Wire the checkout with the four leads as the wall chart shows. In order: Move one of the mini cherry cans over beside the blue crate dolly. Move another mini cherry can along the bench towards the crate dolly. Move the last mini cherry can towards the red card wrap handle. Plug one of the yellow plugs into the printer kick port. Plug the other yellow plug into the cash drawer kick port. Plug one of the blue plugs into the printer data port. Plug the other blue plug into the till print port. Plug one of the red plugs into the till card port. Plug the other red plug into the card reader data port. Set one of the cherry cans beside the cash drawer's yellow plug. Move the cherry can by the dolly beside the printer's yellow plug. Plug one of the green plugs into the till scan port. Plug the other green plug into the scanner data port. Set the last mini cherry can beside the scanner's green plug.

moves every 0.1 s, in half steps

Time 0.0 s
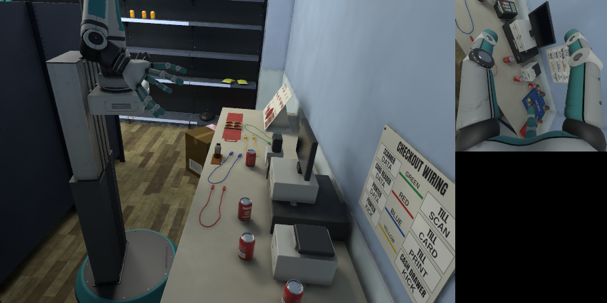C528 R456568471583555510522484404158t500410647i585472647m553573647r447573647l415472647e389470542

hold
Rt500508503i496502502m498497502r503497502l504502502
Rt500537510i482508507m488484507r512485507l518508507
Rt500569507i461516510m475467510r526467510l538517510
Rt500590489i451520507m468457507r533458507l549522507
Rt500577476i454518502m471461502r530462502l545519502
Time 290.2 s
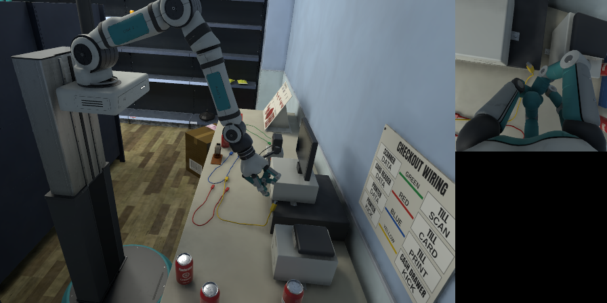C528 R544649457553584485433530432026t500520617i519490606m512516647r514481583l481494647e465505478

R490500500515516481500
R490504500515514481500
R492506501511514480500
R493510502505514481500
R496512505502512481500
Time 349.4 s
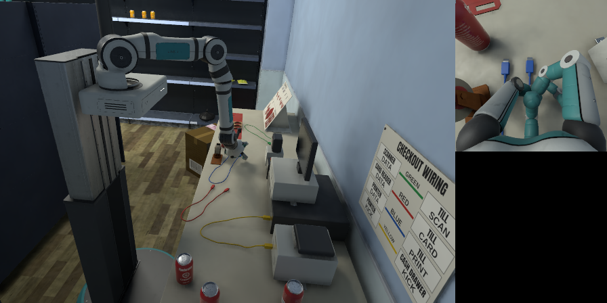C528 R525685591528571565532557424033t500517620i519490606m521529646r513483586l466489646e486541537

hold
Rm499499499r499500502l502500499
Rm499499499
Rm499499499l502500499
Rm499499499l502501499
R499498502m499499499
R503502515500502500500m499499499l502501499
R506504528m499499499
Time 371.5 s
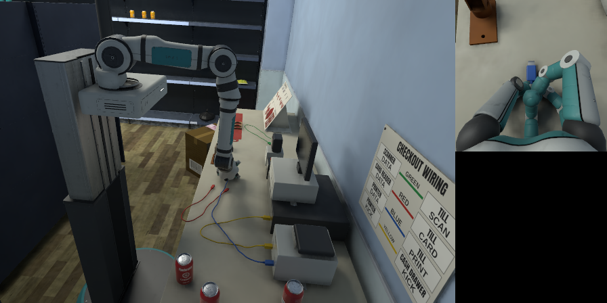C528 R513691547515571569545557431016t500517620i519490606m506506634r513482588l493497633e497545503

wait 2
R496498499
R496492499
R497484497
R498474493
R496464492
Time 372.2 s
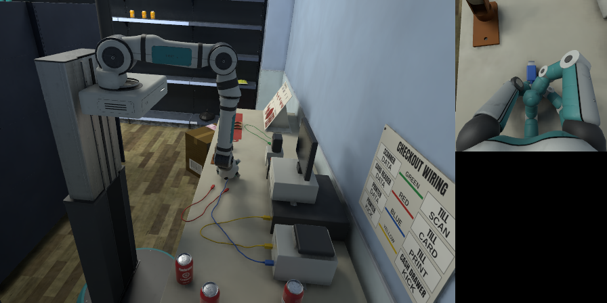C528 R513689547515571569545557431016t500517621i519490606m506506634r513482588l493497634e497542503

R496458492
R496458492
R496464492
R497478495
hold
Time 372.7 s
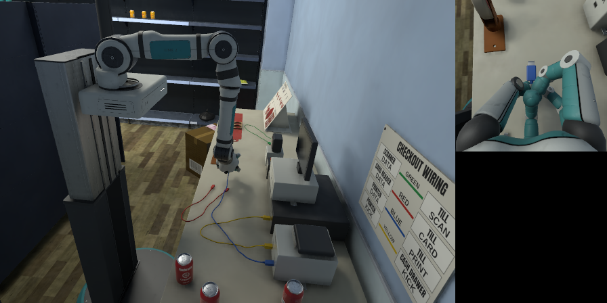C528 R512680545515571569545557431016t500517621i519490606m506506634r513482588l493497634e497534501

hold
hold
R503494487502508501500
R506488474502518504500
R508484462501526506500
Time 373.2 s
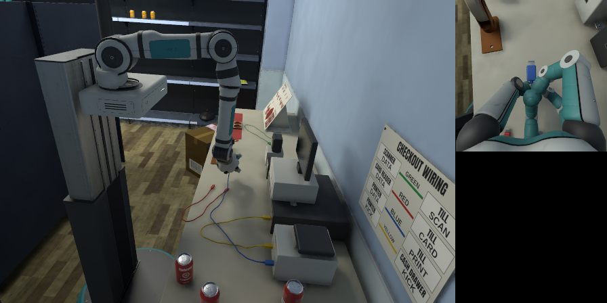C528 R514678542520571568538558428016t500517621i519490606m506506634r513482588l493497634e497533500

R510484456499532507500
R510484454499534507500
R513482453501534506500
R513480453501534506500
R512480451499534504500
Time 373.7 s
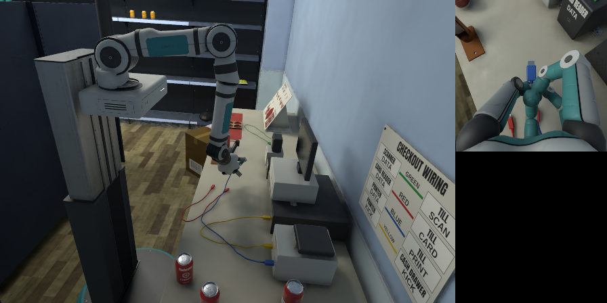C528 R518674529535573559510560420016t500517620i519490606m506506634r513482588l493497634e496527493

R512480451499534504500
R512482451499534504500
R515480450499534504500
R514480449499534502500
R515480447499534502500
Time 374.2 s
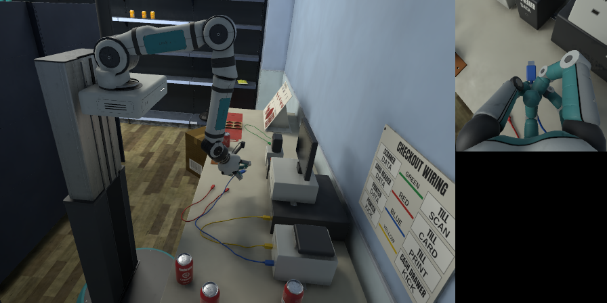C528 R522669515550574545482559421016t500517621i519490606m506506634r513482588l493497634e494521487

R512480448499536502500
R513480446497536500500
R515480447497534500500
R516480446498534499500
R516478443498534499500
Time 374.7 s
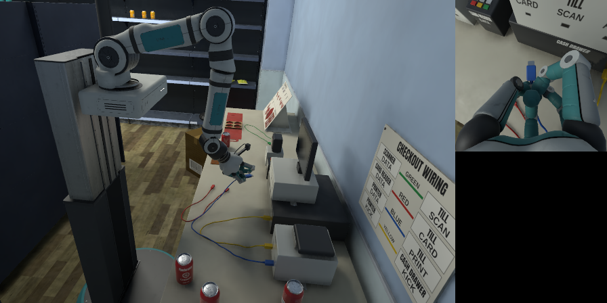C528 R527664500561575526457558431016t500516621i519490606m506506634r513482587l493497634e493516484

R516478443498534499500
R516478446498534496500
R516478446498534496500
R517480444498534496500
R524488449498530496500
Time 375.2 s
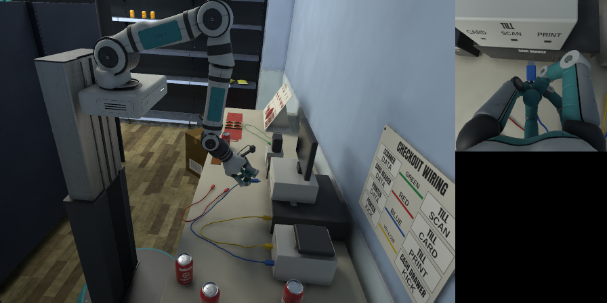C528 R533659485568574505440559446016t500517621i519490606m506506634r513482588l493497634e491511482

R530496460498524496500
R533508476500514497500
R529514490
R517510496
hold
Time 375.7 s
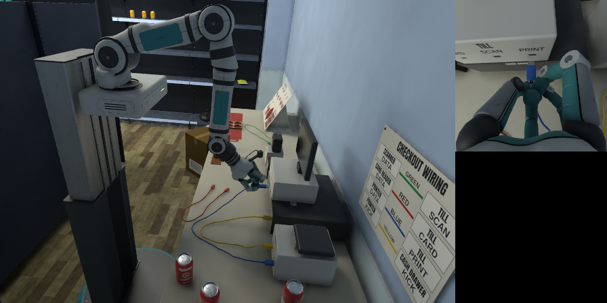C528 R540661480569573499436560452016t500517621i519490606m506506634r513482588l493497634e492514482

hold
hold
hold
R505500497499502502500
R511502496
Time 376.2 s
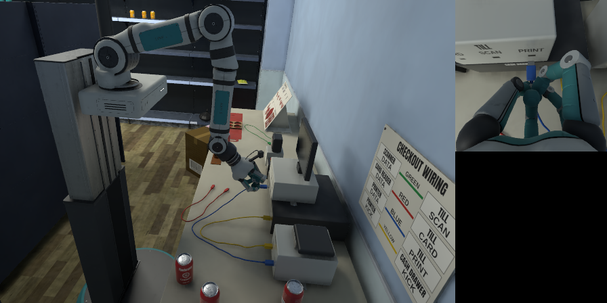C528 R541661480568573498435559452016t500517621i519490606m506506634r513482588l493497634e492514482

R508500496
hold
hold
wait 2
R500500497
R503500497503502500500
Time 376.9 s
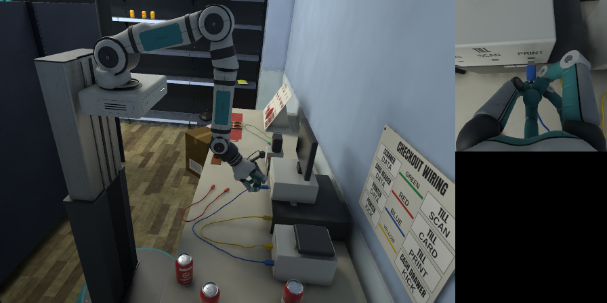C528 R542661480568573497435559452016t500517621i519490606m506506634r513482588l493497634e492514482

R505500497
R505498497
R504498498
R506496499
R507496498
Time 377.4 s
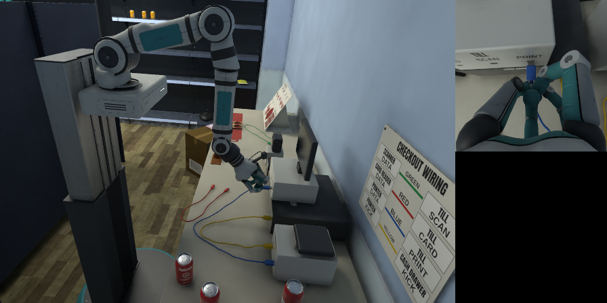C528 R543662479568573498435559453016t500517621i519490606m506506634r513482588l493497634e492514482

R508496496
R507496498
hold
hold
hold
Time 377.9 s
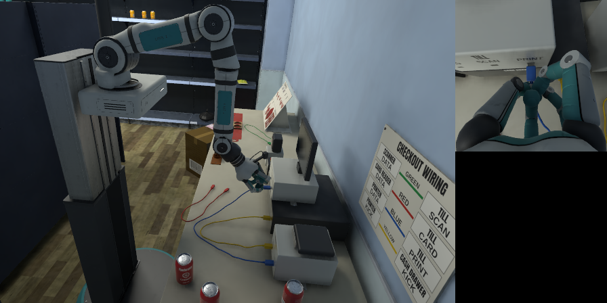C528 R544661479568573498434559453016t500517620i519490606m506507634r513482588l493498634e492514482

R508494496
R513490497
R515490497
R518492497
R520492498
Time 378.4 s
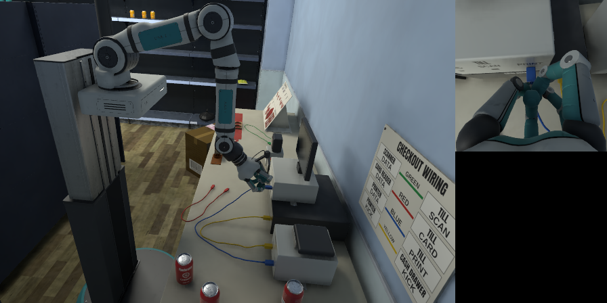C528 R546660479568574498434559453016t500517621i519490606m505508635r513482587l492499634e491513482

R517494498
R515494497l512503490
R515494497
Rm493489491l513502490
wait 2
R521494497
R525494498
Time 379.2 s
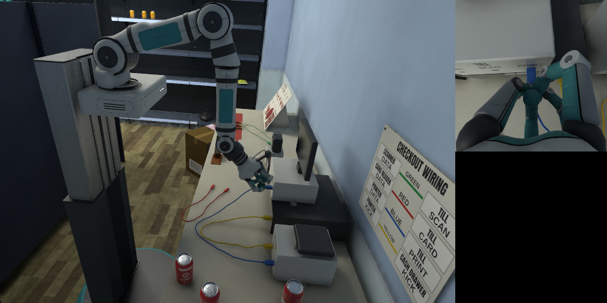C528 R546660479567574498434559453017t500517620i519490606m504510635r513483588l491500634e491513482

R525494498
hold
R520498498
R514500499
R508502499
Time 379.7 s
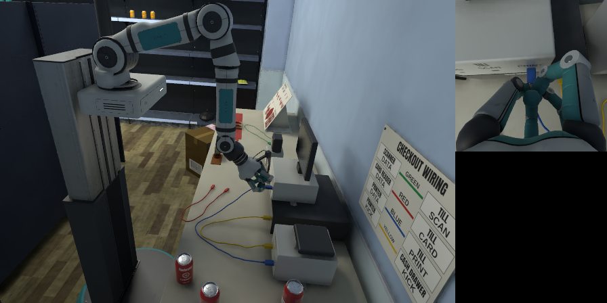C528 R546660479567574498434559453017t500517620i519490606m504510634r513483588l491501634e491513482

R503502500
R498502499
R496502499
R496502499
hold
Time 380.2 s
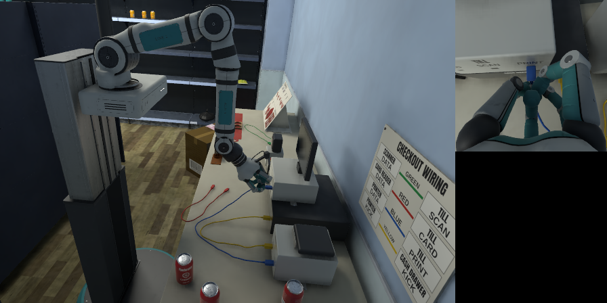C528 R546661479568573498435559453016t500516621i519490606m507506634r513482587l493497633e492514482

hold
Rl510506491
Rm505507505l492497506
Rm505507499l492497500
Rm504507499l492498500
Rm504508499l492498499
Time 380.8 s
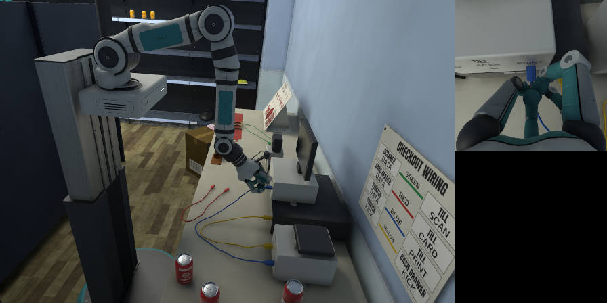C528 R546661479568573498435559453020t500516621i519490606m510512634r513482588l488495634e492514482

Rm509514508l486496506
Rm509514508l484495508
Rm507511506l484495507
Rm505507505l489497505
Rl493498504
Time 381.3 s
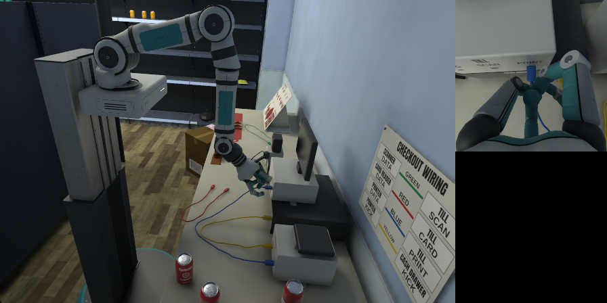C528 R546661479568573498435559453032t500516621i519490606m520527642r513482588l468489642e492514482

Rm502503504l496499504
Rm501502503l497499503
hold
hold
R482476500r499500502
R463458501498498499500
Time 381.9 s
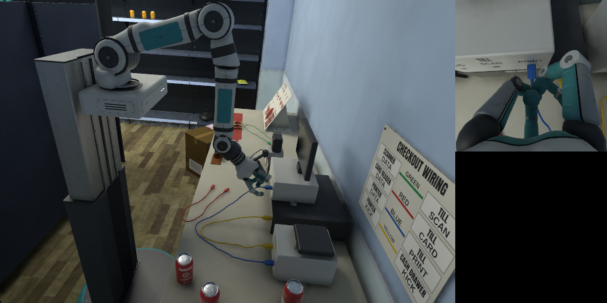C528 R543658479568573498435560453035t500516621i519490606m523531647r513482587l463488646e491512482

R438460506498492499500r499500502
R417478512497486500500r499500502
R405498518497478500500
R404516522500472500500
R413524524499468502500
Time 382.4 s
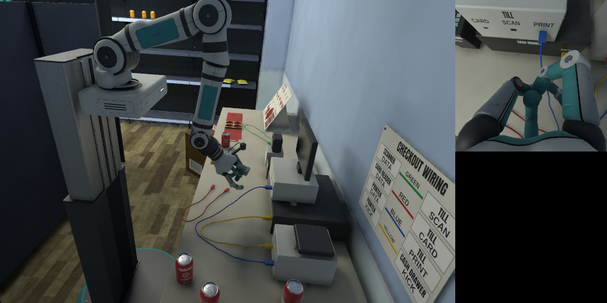C528 R521657485568573509445558440035t500517621i519490606m522531647r513483587l463488646e489509477

R427528525499466502500
R441528524499464502500r499500502
R450528523497462503500
R454528524499462502500
R454528524500464500500
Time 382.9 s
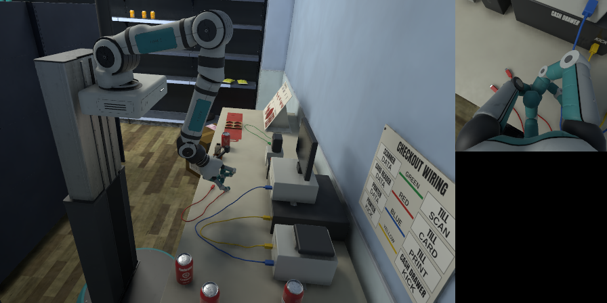C528 R506665492560574529467556424035t500517620i519490606m522531647r513483587l463488646e490518468

R455528523500464497500
R455528523501464496500
R455528523502464494500r499500502
R462528523502464494500
R487528523502464494500
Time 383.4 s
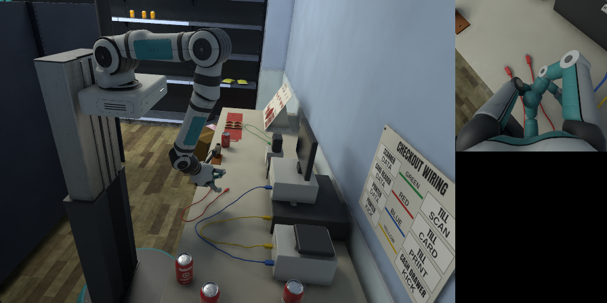C528 R495672499550572548497557418035t500517620i519490606m522531647r513483587l463488646e489529458

R513530521502464494500
R533536520500470497500
R542544522498478499500
R532540518498488499500
R514532514500496500500r499500502
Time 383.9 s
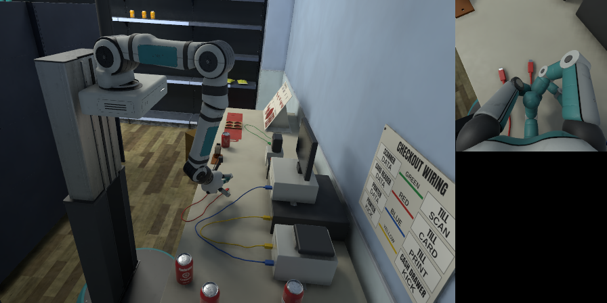C528 R503683505541571558516557419035t500517620i519490606m522531647r513483586l463488646e492538463

R504518508
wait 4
Rm500499500l501500500
hold
Rm499498499l502501499
R498498499
hold
Rm499499499l502501499
Rr500500502
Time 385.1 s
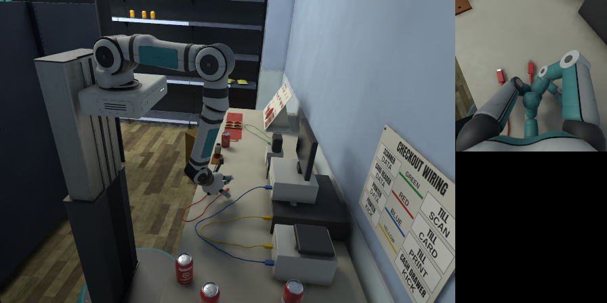C528 R504685506541570558515557419033t500517620i519490606m522529646r513483586l465489646e493540464

Rm499499499
Rm499499499l502500499
Rm499499499
Rm499499499l502501499
Rm499499499
R499500502m499499499l502501499
R507502514m499499499
R515506523500498500500m499499499l502500499
R513510521m499499499l502500499
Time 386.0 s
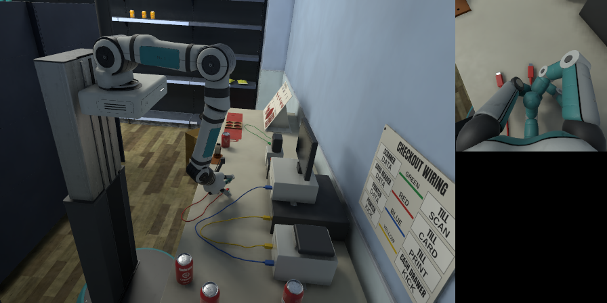C528 R506685508541570558516557420031t500517620i519490606m519526643r513483586l469490643e494541468

R507510514m499499499
Rm499499499l502501499
Rm499499499
Rm499498499
Rl502501499
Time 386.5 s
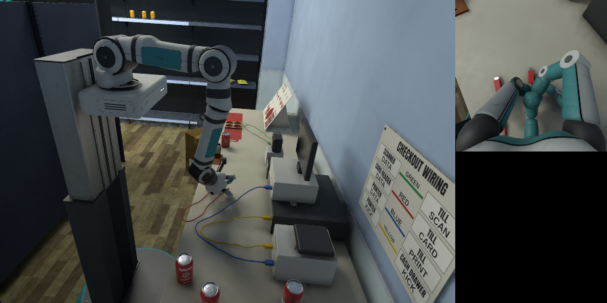C528 R507687510540571558516557420030t500517620i519490606m518525642r513483586l472491642e494542470

R498502499m491487493r499500507l516505492
R500516500499500502500
R500528503m491488493l514505493
R500524503m492490494l512504494
R499512502m493490494l511504494
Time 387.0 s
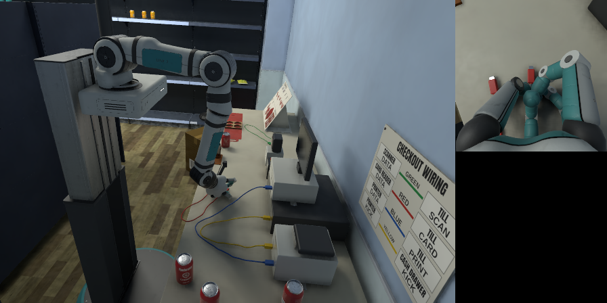C528 R507691510540571558516557419017t500517620i519490606m508508633r513483588l491496633e495546471

Rm492492495l511505494
Rm491493495l510505493
Rm489494493l510506492
hold
hold
R496498502503500500500
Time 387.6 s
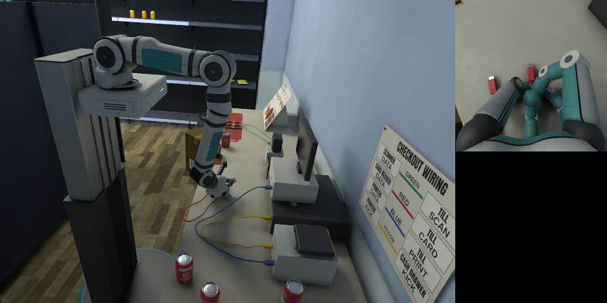C528 R507691510540571557516556419016t500517620i519490606m507506634r513483588l493496633e495546471

R496492502
R496482499
R495474496
R494464495501500498500
R495458493
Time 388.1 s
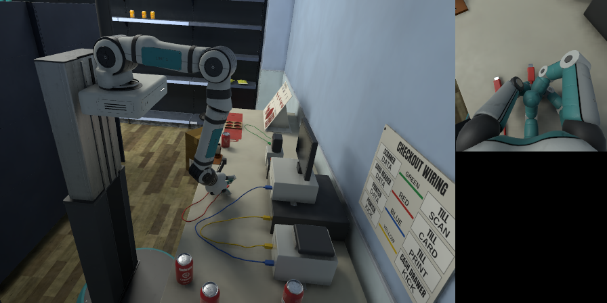C528 R507686510540571558516557420016t500517620i519490606m506507634r513483588l493497633e494541470

R495458493
R494466495
R495480496
hold
hold
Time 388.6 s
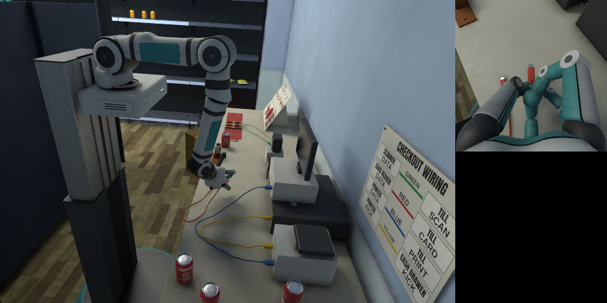C528 R506679509540570558516557420016t500517621i519490606m506507634r513483587l493497634e494535469

R497498500
R500496500500502500500
R507492501500508503500
R515486504498516506500
R522480505495524506500
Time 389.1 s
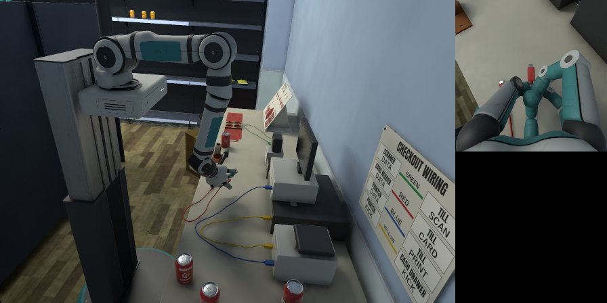C528 R509678510543572554507557418016t500517621i519490606m506507634r513483587l493497634e494532471

R528476507494528508500
R529474509495530506500
R532474508496532505500
R531474507496532505500
R531472507495532503500
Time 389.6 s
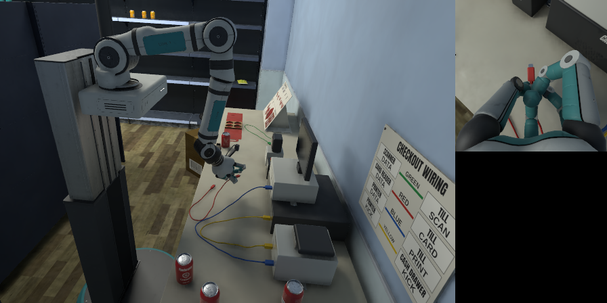C528 R517672511551577539483554417016t500517621i519490606m506507634r513483588l493497634e495523486

R528474507496532502500
R531474507498532499500
R531474507500534500500
R528476507501534498500
R528476507501532496500
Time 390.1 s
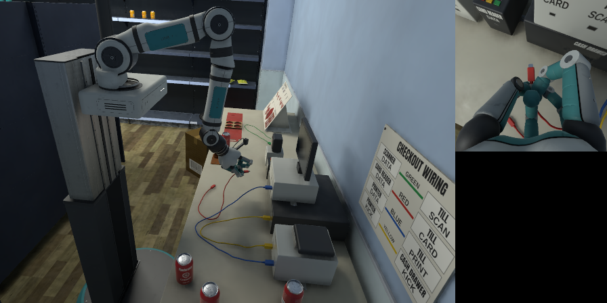C528 R526665513561577519456553427016t500517621i519490606m506507634r513483588l493497634e493515500

R529478506503532497500
R529476506503532497500
R526476506504532495500
R526478506505530494500
R527480504505530494500
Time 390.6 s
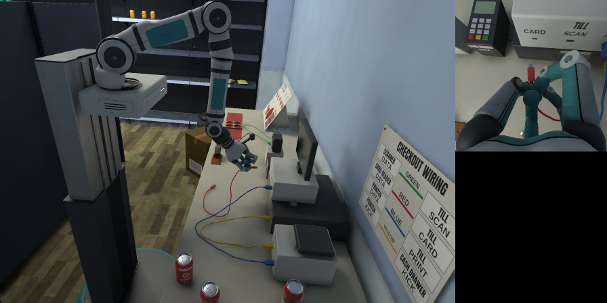C528 R535659515567574503439557445016t500517620i519490606m506507634r513483588l493497634e490511511

R532488503505526497500
R536500501505518497500
R535510498503510497500
R528514497
R515508497
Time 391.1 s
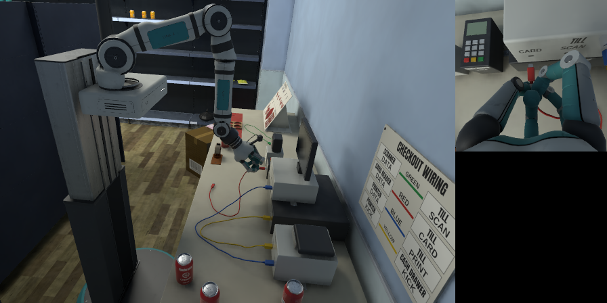C528 R544661515568573497434560454016t500517620i519490606m506507634r513483588l493497634e490513514

hold
hold
hold
hold
hold
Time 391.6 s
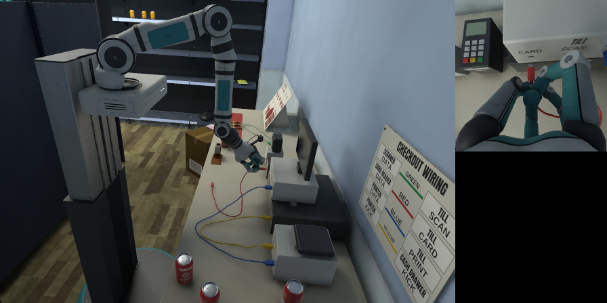C528 R544661515568573497434560454016t500517621i519490606m506507634r513483588l493497633e490514514

hold
R505498497497500500500
R512500495
R510500498499502502500
hold
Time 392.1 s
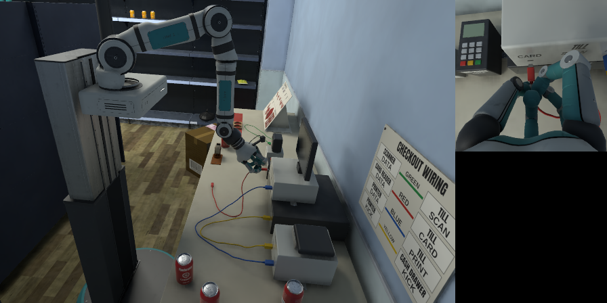C528 R546661514568573496433559454016t500517621i519490606m506507634r513483587l493497633e490514514

hold
hold
hold
R501498496500498497500
R505498497
R505498497
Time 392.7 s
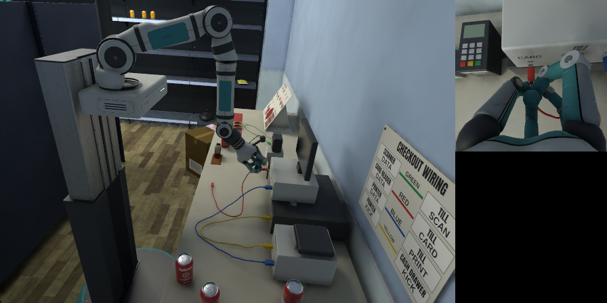C528 R546661514568573496434559453016t500517621i519490606m506507634r513483588l493497633e490515513

R504498498
R504498498
R505498497
R508496496
R510494498
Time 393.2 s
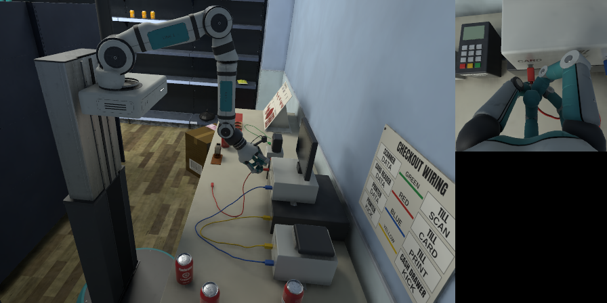C528 R548661514568573496434559453016t500517621i519490606m506508634r513483588l492498634e490515513

hold
R507496498
hold
hold
hold
R510494498
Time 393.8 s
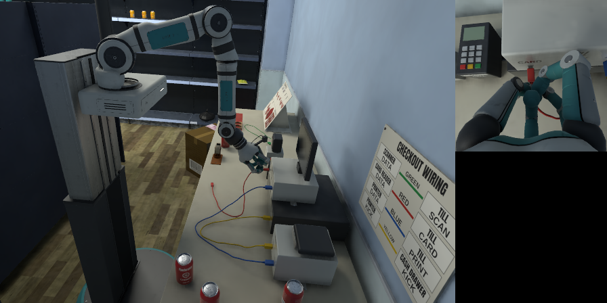C528 R548661514568573496434559453016t500517620i519490606m505509635r513483588l492499634e490515513

R514490499
R517490498
R518492497
R521492497
R523492498
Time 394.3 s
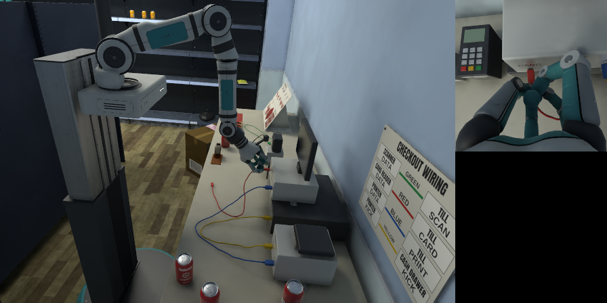C528 R549660514568573496434558453017t500517620i519490606m504511635r513483588l491501634e490514512

R521494499
hold
hold
hold
R521496499
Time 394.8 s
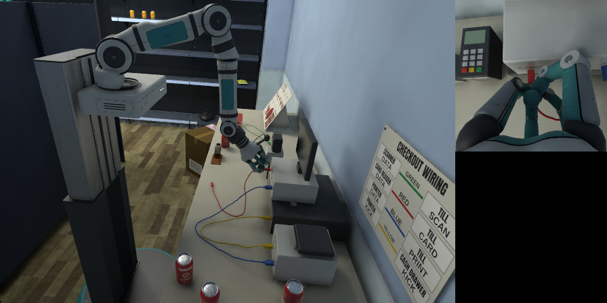C528 R550659514568573496434559453018t500517620i519490606m504511635r513483588l490501634e490513512

R526494500
R526494500
hold
R518498500
R514500499
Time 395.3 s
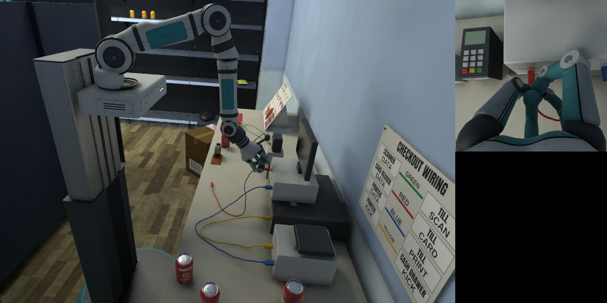C528 R550659514568573496434558453018t500517619i519490606m503512635r513483588l490501634e490513512

R508502499
R503504500
R498504499
R496502499
R497500497
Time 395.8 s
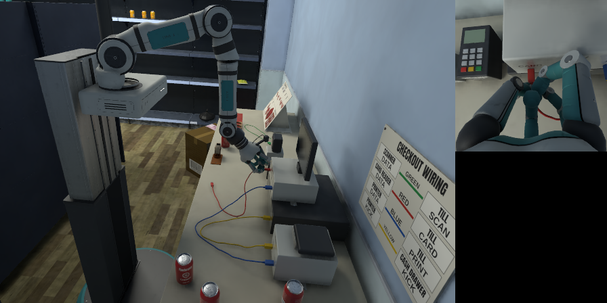C528 R550660514568573496434559453016t500517620i519490606m505509634r513483587l492498634e490514513

R497500497
hold
hold
Rm505507499l492498500
hold
Rl492497499
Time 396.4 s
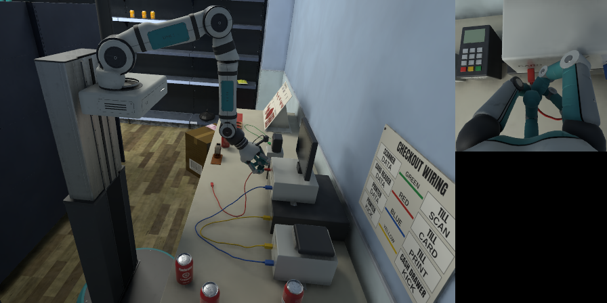C528 R550661514569573496434559453020t500517620i519490606m509513633r513483588l487497633e491514513

Rm509513507l486495507
Rm510513508l485494508
Rm509512507r499500505l485495508
Rm506507505l489496506
Rm504505504l492497505
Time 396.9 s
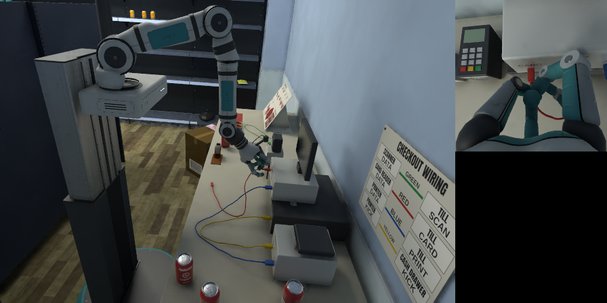C528 R550661514569573496434559453032t500516621i519490606m520528643r513483588l468490643e490514513

Rm503503504l495498504
Rm502503503l496499503
hold
hold
R483476499r499500502
R463456501
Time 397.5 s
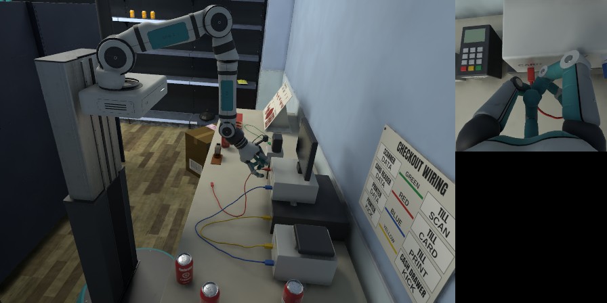C528 R548659514568573496434559453036t500516621i519490606m523532646r513482588l463488646e490513513

R436458502498494499500r499500502
R416474501496486499500r499500502
R402490502496480499500
R397502503497476497500
R392512502500474500500
